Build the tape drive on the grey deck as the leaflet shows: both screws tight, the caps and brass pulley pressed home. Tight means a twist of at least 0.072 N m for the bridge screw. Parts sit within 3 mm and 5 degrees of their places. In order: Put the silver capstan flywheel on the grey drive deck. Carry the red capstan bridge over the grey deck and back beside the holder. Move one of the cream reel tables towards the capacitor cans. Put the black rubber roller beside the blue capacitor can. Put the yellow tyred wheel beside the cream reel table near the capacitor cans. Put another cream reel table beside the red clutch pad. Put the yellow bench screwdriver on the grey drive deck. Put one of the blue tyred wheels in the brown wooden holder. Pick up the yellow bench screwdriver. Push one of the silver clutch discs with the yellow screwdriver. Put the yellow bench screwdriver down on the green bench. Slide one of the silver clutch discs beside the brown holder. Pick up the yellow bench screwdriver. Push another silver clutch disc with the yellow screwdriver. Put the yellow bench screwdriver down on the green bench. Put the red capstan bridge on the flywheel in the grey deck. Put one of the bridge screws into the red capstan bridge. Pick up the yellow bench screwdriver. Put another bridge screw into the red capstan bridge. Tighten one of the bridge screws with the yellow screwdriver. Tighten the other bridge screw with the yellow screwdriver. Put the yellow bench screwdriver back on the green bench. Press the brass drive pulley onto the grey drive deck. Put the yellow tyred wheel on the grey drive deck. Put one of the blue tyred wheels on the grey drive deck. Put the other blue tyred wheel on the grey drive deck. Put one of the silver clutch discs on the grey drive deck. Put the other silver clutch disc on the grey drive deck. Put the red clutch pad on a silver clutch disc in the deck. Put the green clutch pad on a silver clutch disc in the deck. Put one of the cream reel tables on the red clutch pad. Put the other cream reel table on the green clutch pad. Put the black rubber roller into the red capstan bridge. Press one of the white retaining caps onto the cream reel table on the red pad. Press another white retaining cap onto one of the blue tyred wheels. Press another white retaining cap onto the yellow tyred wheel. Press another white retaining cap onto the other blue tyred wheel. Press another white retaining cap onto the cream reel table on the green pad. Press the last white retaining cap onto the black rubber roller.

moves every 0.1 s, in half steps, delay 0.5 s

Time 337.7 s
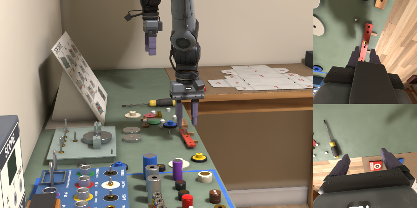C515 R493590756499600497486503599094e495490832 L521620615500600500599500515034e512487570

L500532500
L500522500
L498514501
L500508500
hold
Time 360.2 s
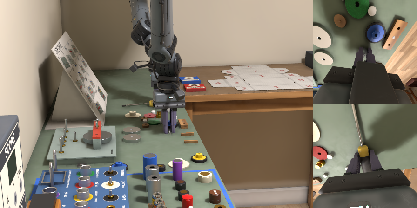C515 R499632709500600500499500600031e479519772 L508632635500600500599500516008e502502585

L469462473519466506500
L452478463529448508500
L444482459533440513500e535460461
L443482455533438520500e536468470
L440482454530438523500
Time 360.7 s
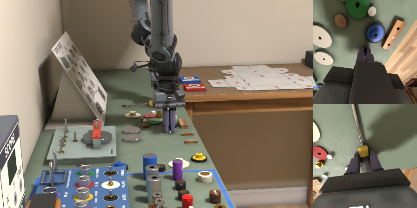C515 R499632709500600500499500600031e479519772 L508630635500600501598500518008e503500583

L439482452527438526500
L439482450522438530500
L438480449518438532500
L439480446515436533500
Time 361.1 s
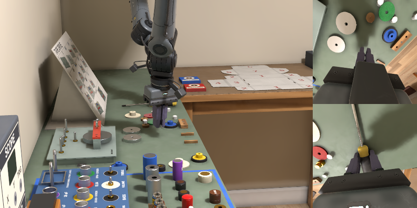C515 R499632709500600500499500600031e479519772 L498624628490598518586499551008e509491574

L438480444511436534500
L442480443507438536500
L441478441503436537500e519550538
L445478439499436537500e512556549
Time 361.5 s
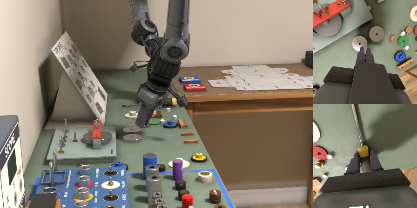C515 R499632709501600500499500600031e479519772 L483619616456586526548498588008e520489571

L448480441494438536500e511560558
L455482444490442531500e506560562
L462484450489448528500e498554563
L470490460491458521500
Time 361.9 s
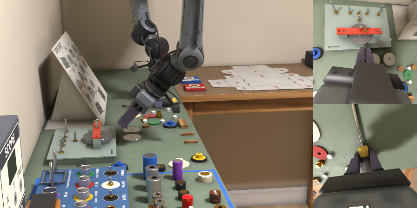C515 R499632709500600500499500600031e479519772 L471615604431572508508497600008e525495574

L479500472492468514500
L490510485495480508500
L499516496
hold
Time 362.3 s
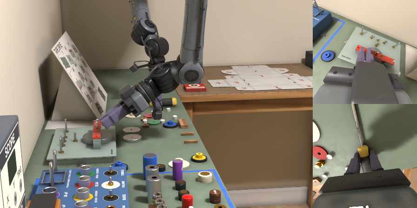C515 R499632709501600500499500600031e479519772 L458610590419549467460496591008e527509589

L500504500
hold
hold
hold
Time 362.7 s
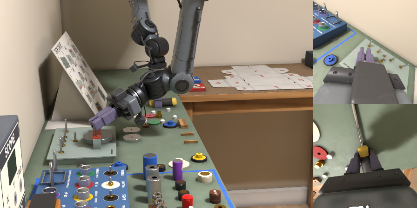C515 R499632709501600500499500600031e479519772 L454610584423539449443495582008e525516598

hold
L501504502
L501508502
L501508502
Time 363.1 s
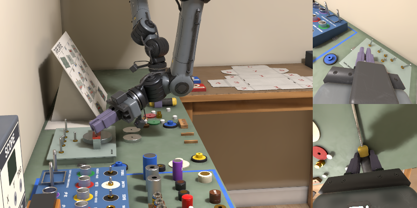C515 R499632709500600500499500600031e479519772 L454611584423539449443495582008e525516598

L500506500
hold
L500502500
L500502500
hold
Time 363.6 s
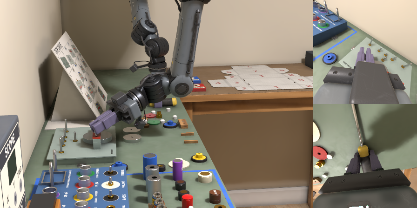C515 R499632709500600500499500600031e479519772 L454613585423539449443495582008e525517600

hold
hold
L500502500
L500506500
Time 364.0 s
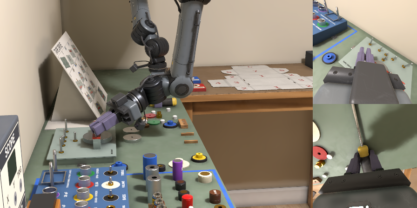C515 R499632709500600500499500600031e479519772 L454613585423539449443495582008e525517600

L500506500
L500504500
L500504500
hold
L500500500
hold
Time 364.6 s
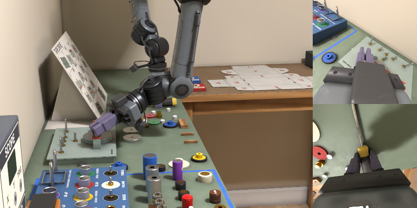C515 R499632709500600500499500600031e479519772 L455614585423539449443495582008e525518602

hold
hold
hold
hold
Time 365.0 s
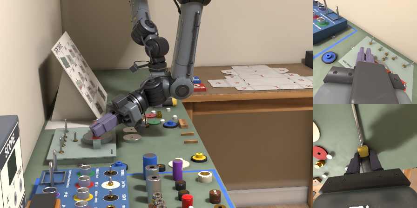C515 R499632709500600500499500600031e479519772 L455614585423539449443495582008e525518602

R500468500 L500500500500500500511
R499434498499502498500 L501498502
R495416487500512489500 L508490505
R490414474500524478500 L515478511
R486432463497534469500 L516462515501508497500
R482456453494542462500 L504458516503518492500
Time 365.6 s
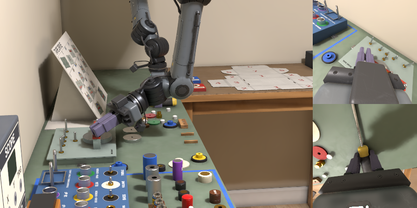C515 R500631709501600500499500600031e479518774 L455614585423539449443495582008e525518602

R480466446491546459500 L495458526508538482500
R479468444486546458500 L495464543511560472533
R479468444483546461500 L503468548509570467500
R475466445480546465500 L506468551506570466500
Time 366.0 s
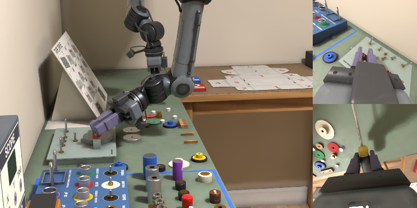C515 R498613705512599498511501599031e479518778 L457611587423540450443495582019e527515596

R473466444477546466500 L508466550501570463500e471388430
R472468442473546468500 L509466548497572463500e475396445
R469466441470546471500 L512466544493572464500
R470464443467546474500 L516468543489572466500
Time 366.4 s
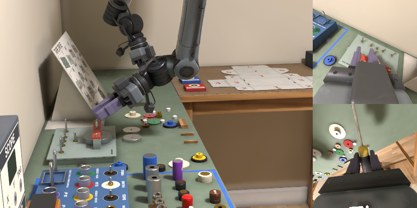C515 R494606695536592484541500591031e480518776 L456603592419552474467497594033e527501580

R469466446466548477500 L516466541484572468500
R464464445464548479500 L513464536478570470500
R464462443461546483500 L513464534475570473500
R462464444459546488500 L510462533472570476500
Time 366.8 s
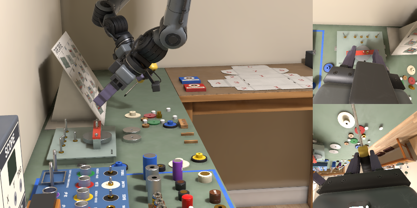C515 R487597680547572450573499568031e485520777 L458594604437575518526499597052e522473562

R461464448460546491500 L509462531469570480500
R465464453462544495500 L507464525467568485500
R470470460467536497500 L504466522469562490500e438514517
R475476469474530499500 L503470518472554493500
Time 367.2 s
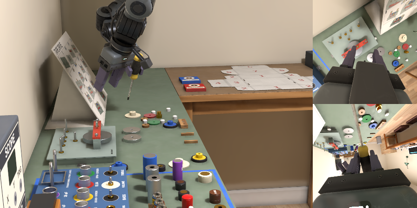C515 R481590669537550422591499542031e493523779 L462588612466589531567499575052e519465560

R481484479483520500500 L499476513475542497500
R491492488490512502500 L498482511482532498500
R497496493 L497490510489522500500
L500496504492514501500
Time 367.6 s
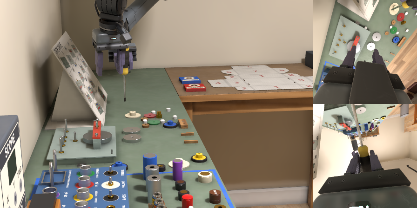C515 R471582657505518402600499505031e508527773 L465578620495598518597500525052e507466562

R500498500499500498500
hold
hold
hold
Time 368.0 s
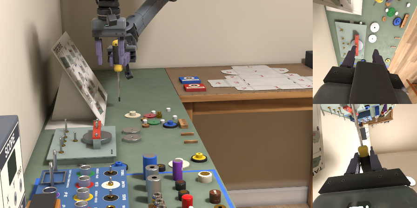C515 R467579653492506401600500492031e511528770 L465574623500600503600500497052e500468565

L500498523
L504498550
R500500500 L505500571
L505500581499500498500
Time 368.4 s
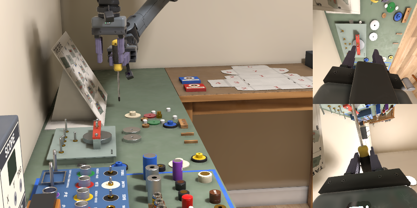C515 R467578653491506401600499491031e512528770 L465573623500600500600500491052e498469566

R500500500 L505498577
L504498567e450524544
L505500558e454518543
L503500554e452512544
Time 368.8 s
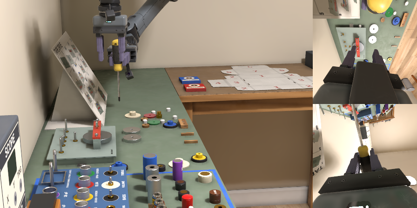C515 R467578653491506401600499491031e512528770 L465573630500600500600500491052e495472568

L504500545e455504538
L502500533e463496531
L502500516e478494517
hold
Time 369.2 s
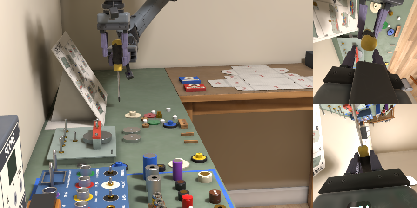C515 R468578653492506401600499491031e511527770 L467572647500600500600500491052e483479578

hold
L500500500500500500460
L498500501500500500460
L500500500500500500460
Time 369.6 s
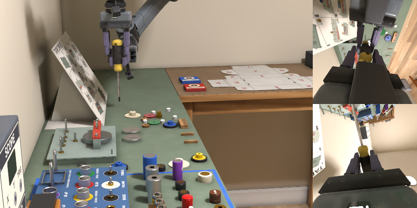C515 R468578653492506401600499491031e512528770 L467573656500600499600500491052e474480586

hold
L500500500500500500464
hold
hold
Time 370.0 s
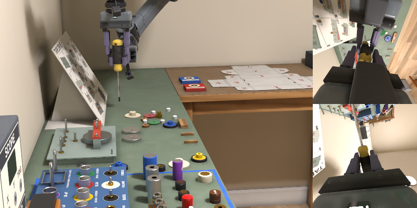C515 R467578653492506401600499491031e512528770 L468573656500600499600500491051e473480587

hold
hold
hold
hold
R502500499501500502521
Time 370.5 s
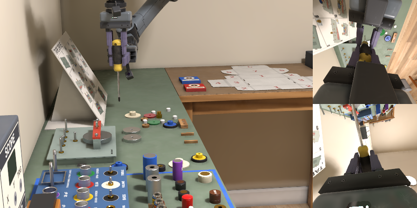C515 R467578653491506401600499491031e511528770 L468573656500600499600500491033e473480587

hold
R502500499
hold
R498500501500500500500
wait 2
R500500500
L500498489500494500500
L498496471500482500500
